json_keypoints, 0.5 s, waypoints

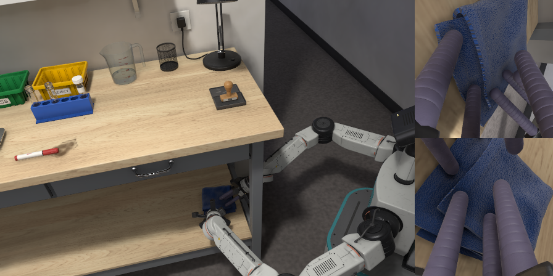R 739 211 283, 61 50 -62, 48 39 79, 33. L 761 277 279, 52 -68 -53, 32 -42 85, 64. Camera 97 1112 1605, 48 -61 -64, -83 -56 -9
{"right": {"points": [666.0, 151.8, 356.6, 726.7, 201.0, 261.8, 752.0, 221.5, 303.4]}, "left": {"points": [699.4, 358.4, 341.8, 775.0, 259.9, 314.3, 747.9, 294.9, 243.0]}}

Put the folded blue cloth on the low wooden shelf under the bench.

{"right": {"points": [666.9, 148.1, 347.0, 730.6, 199.8, 257.1, 750.1, 215.5, 289.0]}, "left": {"points": [699.2, 358.3, 338.9, 774.7, 259.8, 311.0, 747.3, 294.9, 239.6]}}
